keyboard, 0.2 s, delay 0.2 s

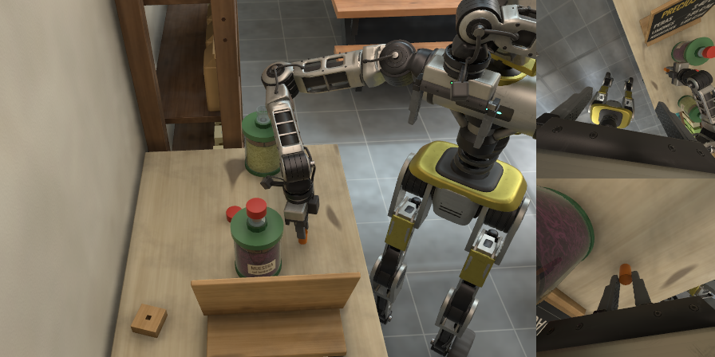R 79 995 839, 11 99 -3, 27 0 96, 22. L 311 579 721, 0 100 0, -83 0 56, 110. Base. Camera 1053, 0 70 72, 100 1 0

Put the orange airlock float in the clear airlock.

R> a4 r34 w38 x4
